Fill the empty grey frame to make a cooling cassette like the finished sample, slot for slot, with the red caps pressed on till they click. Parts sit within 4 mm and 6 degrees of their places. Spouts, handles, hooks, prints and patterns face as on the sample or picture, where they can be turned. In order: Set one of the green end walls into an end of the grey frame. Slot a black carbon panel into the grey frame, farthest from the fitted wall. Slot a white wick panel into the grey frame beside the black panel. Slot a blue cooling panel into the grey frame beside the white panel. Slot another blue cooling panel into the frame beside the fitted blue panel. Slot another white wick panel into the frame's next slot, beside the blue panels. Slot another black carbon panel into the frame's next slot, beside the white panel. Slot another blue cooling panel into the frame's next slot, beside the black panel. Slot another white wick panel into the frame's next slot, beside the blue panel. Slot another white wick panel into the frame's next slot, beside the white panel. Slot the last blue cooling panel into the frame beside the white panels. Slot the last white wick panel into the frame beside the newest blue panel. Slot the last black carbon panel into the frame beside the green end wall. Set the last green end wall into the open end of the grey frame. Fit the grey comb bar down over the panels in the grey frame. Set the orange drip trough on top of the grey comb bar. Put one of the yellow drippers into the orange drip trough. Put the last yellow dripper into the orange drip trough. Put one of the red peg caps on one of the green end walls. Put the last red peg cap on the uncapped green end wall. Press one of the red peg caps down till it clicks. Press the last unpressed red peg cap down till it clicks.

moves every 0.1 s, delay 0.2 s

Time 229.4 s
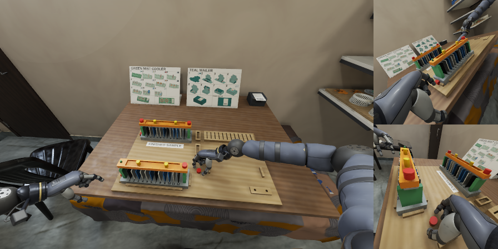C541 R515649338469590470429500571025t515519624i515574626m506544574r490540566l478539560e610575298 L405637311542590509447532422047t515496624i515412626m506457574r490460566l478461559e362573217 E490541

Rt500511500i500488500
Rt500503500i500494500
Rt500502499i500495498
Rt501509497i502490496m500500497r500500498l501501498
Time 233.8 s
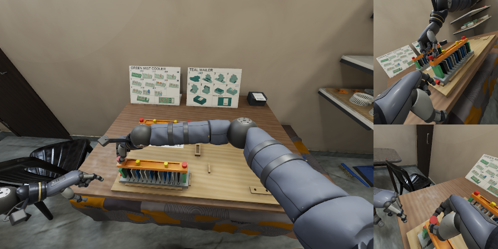C541 R430618335463590477447500585008t515530624i516561625m506545563r490542556l478542551e542571323 L405637311542590509447532422047t515496624i515412626m506457574r490460566l478461559e362572217 E490541

R500502500
hold
hold
Rt500508498i501492498
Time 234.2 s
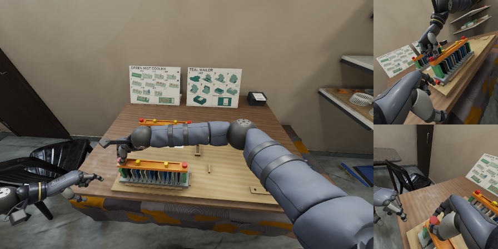C541 R430620335463590477447500585008t515530624i515561625m506545563r490543556l478542551e542572323 L405637311542590509447532422047t515496624i515412626m506457574r490460566l478461559e362572217 E490541

Rt500501500i500499500
Rt500499500i500501500
Rt500497500i500502500
R500500500t500496500i500503500
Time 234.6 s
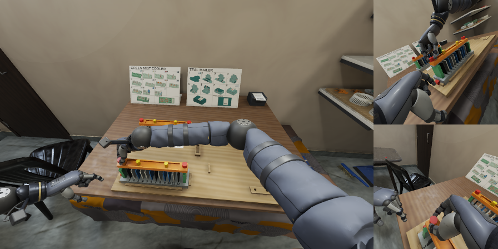C541 R430620335463590477447500585009t515530624i515562626m506545563r490543556l478542551e542572323 L405637311542590509447532422047t515496624i515412626m506457574r490460566l478461559e362572217 E490541

Rt500493500i500508500m500500502r500499502l500499501
Rt500493500i500509500m500498504r500498504l500498504
Rm500499507r500499503l501497504
Rt500498500m500499507r500499506l501499505
Rm500500506
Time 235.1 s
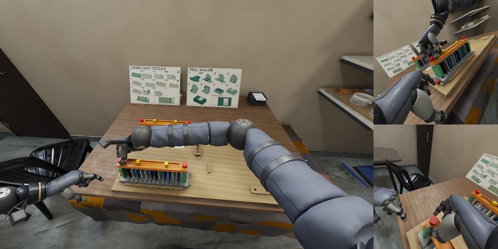C541 R430620335463590477447500585020t515523624i515570626m506545565r490542558l478541552e542572322 L405637311542590509447532422047t515496624i515412626m506457574r490460566l478461559e362572217 E490541

R500497500m500500504r500500504l500500503
R500493500r500500502
R501490499502500499500r500500502l500500502
R501492499506499499500m500500501
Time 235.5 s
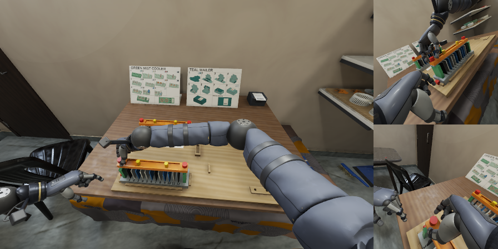C541 R430619335463590477447500585023t515521624i515573626m506543573r490541564l478540557e542572323 L405637311542590509447532422047t515496624i515412626m506457574r490460566l478461559e362572217 E490541

R500494499510498498500l501500501
R500494498514498497500r500500501
R499493497516498498500e496490501
R500493497516498498500e496490501
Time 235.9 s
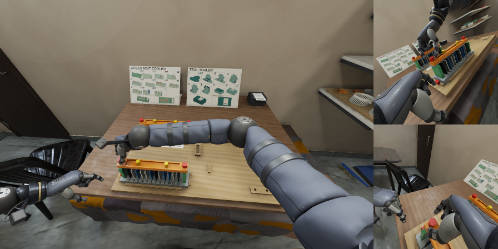C541 R430616335465592484446494584023t515521624i515573626m506543574r490541565l478539559e542570323 L405637311542590509447532422047t515496624i515412626m506457574r490460566l478461559e362572217 E490541

R501494497516498497500
R502495496515498497500
R502495496513498498500
R502497497510499498500
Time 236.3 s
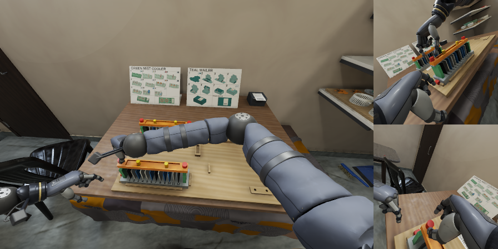C541 R430614334468595502443479579023t515521624i515573626m506543574r490541566l479539559e540567323 L405637311542590509447532422047t515496624i515412626m506457574r490460566l478461559e362572218 E490541

R501498499506500499500
hold
R501500500
hold
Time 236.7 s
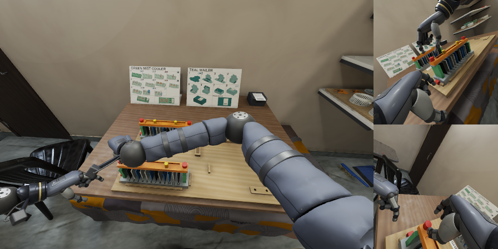C541 R431612334471594518440467573023t515521624i515573626m506543574r490541566l479539559e539566323 L405637311542590509447532422047t515496624i515412626m506457574r490460566l478461559e362572217 E490541

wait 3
Rt512506501i500507500m500499504
Rt538524494i500529496m498509529r500499513l500499503
Rt551545479i505554484m496550551r497522546l497505526
Rt539559462i508555477m498595532r492572549l489537544
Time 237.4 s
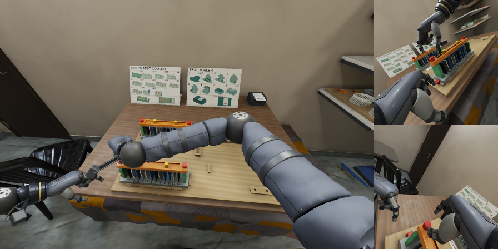C541 R431612334471594519441467573023t515521624i515574626m506543574r490541566l479539559e539566323 L405637311542590509447532422047t515496624i515412626m506457574r490460566l478461559e362572217 E490541

Rt504562455i508536480m500594500r493603514l479574526
Rt488543467i507514489m502557480r496576490l483575499
Rt490519485i504505496l495546484
Rt496501500i499494506m500499501r501504497l500512492
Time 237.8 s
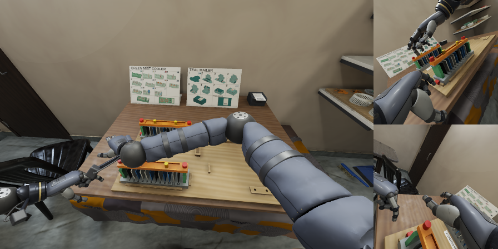C541 R431612334471594519441467573034t571583589i522635605m503629620r483607620l464573605e539566323 L405637311542590509447532422047t515496624i515412626m506457574r490460566l478461559e362572217 E490541

Rt499486511i492465522m500465517r501481512l501498502
Rt490473514i491432526m500416506r503435514l505468515
Rt478461509i495425515m502408470r506408481l513431501
Rt466455495i499442501m503438450r506429454l516428470
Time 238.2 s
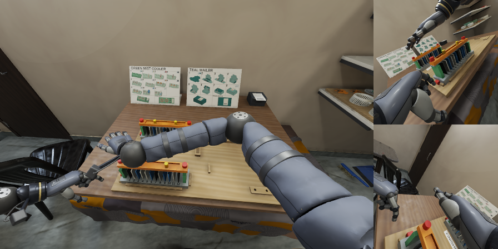C541 R431612334471594519441467573019t559599579i522629612m504637615r483634607l460618590e539566323 L405637311542590509447532422047t515496624i515412626m506457574r490460566l478461559e362572217 E490541

Rt474468493i501471496r504468451l509456458
Rt486483495m501496486l506489469
Rt495495499i501495499m500499496r500499491l503499492
Rt498498499i500498499l501500496
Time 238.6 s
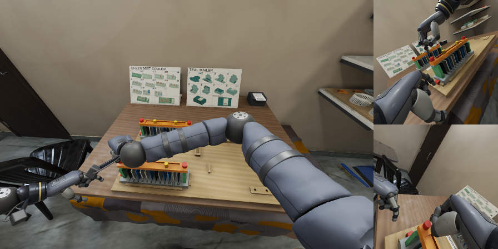C541 R431612334471594519441467573000t528550583i517551626m506544579r490541575l475539571e539566323 L405637311542590509447532422047t515496624i515412626m506457574r490460566l478461559e362572217 E490541

R500504500
R500509500t498499499
R500511500
R500511500
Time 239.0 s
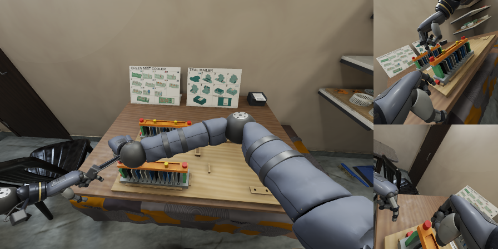C541 R431613334471594519441467573000t522545581i517548624m506543575r490540566l477539560e539567323 L405637311542590509447532422047t515496624i515412626m506457574r490460566l478461559e362572217 E490541

R501509499
R502507498
R502506498i499503501
R503508498500500499500
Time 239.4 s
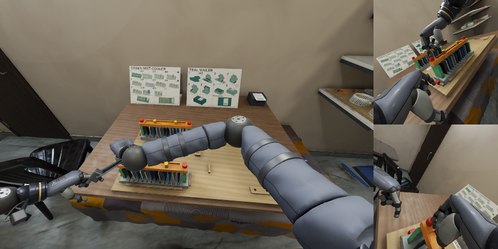C541 R431617334471594519441467573000t521545581i517548624m506543575r490540566l478539560e539570323 L405637311542590509447532422047t515496624i515412626m506457574r490460566l478461559e362572217 E490541

R502511498i500502501e500500500
R502513499i500499500e499503499
R502514500i501496499
R502516501i501494498
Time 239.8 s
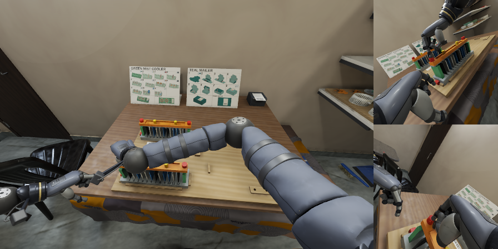C541 R431618333471594520441466573000t521545581i516553626m506543575r490540566l478539560e539570323 L405637311542590509447532422047t515496624i515412626m506457574r490460566l478461559e362572218 E490541

Ri501492498
R501516501
R501516501i501491497
hold
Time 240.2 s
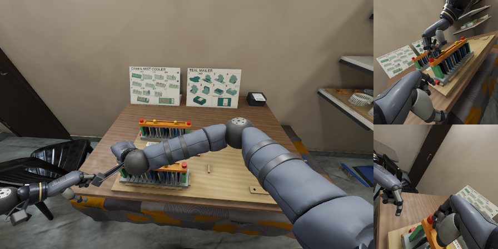C541 R431618333470593521441464572000t521545581i516555626m506543575r490540566l478539560e539571323 L405637312542590509447532422047t515496624i515412626m506457574r490460566l478461559e362573218 E490541

R501515501i502490497
R501507501498499498500i502489496
R502497501498497498500i502488496
R509488500498495498500i502488496
R520482499499494499500i501491497e525481507
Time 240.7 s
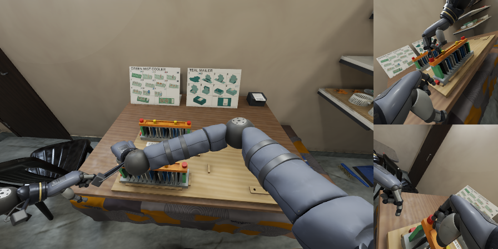C541 R432618333470593521440465572000t521545581i517553626m506543575r490540566l478539560e539571323 L405637312542590509447532422047t515496624i515412626m506457574r490460566l478461559e362573218 E490541

R536485498500493500500i500502501e542482507
R550493497500492500500e554489503
R556499497500491500500i499504501e562493498
R557501497499491500500i499503501e565491493
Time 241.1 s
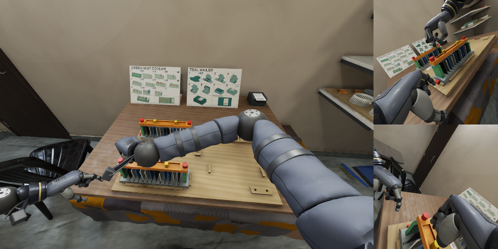C541 R441612332470594517434466567000t521544580i518543623m506543575r490540566l478539560e551564325 L405637311542590509447532422047t515496624i515412626m506457574r490460566l478461559e362572218 E490541

R556501497499491500500e564488488
R556500497500491499500i500502501
R556500497500492499500
R556500497499492500500
